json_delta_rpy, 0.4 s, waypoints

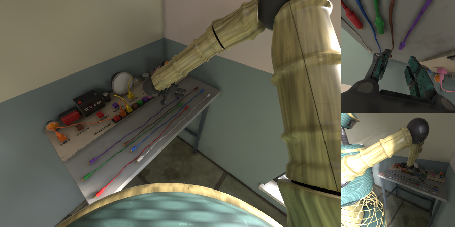R 782 -22 56, 62 -54 -57, 65 76 0, 48. Base. Camera 129 2 567, 68 2 -73, 3 -100 0

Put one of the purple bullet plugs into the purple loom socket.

{"arm": {"position": {"x": -1.5, "y": -0.5, "z": -27.0}, "grip": 0.22}}
